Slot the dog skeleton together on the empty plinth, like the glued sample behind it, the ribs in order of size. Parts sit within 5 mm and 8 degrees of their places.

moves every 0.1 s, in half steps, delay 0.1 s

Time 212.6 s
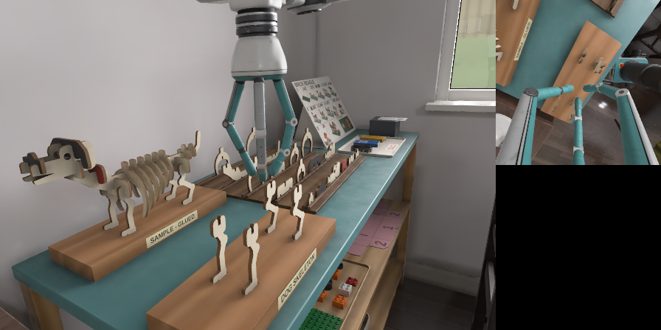C517 R504542381500600500585500448023t500482699i515509700m484509699e537459462

R534542635500498500500
R534542635
R534542635e602506591
R533542633e604502584
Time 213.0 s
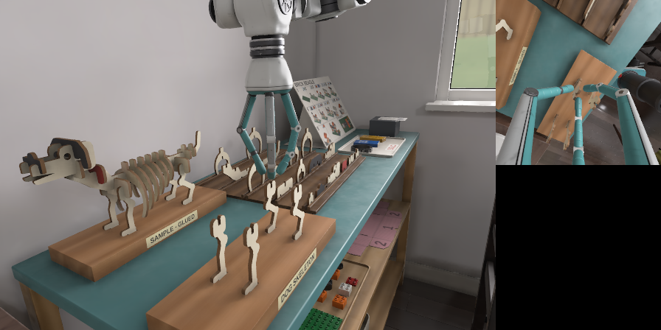C517 R508549402500600500586500448023t500482699i515509700m484509699e551462479

R533542633e602496576
R536542633
R534542635
R533542633
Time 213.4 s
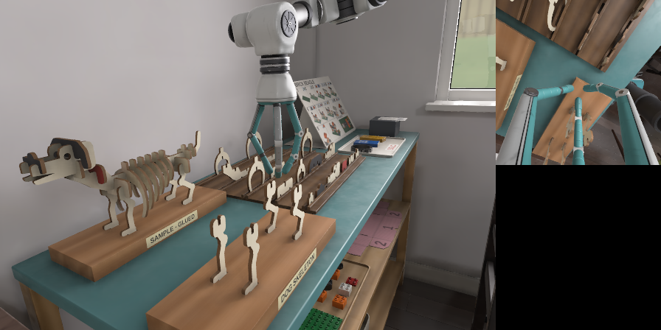C517 R513556424500600499586499449023t500482699i515509700m484509699e566462492

R531542624
R528542614
R524544588
R516540561
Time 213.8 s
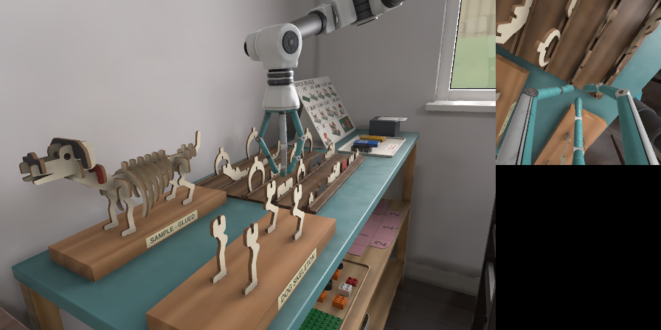C517 R517563445500600499586499449023t500482699i515509700m484509699e581462500

R511530532
hold
hold
hold
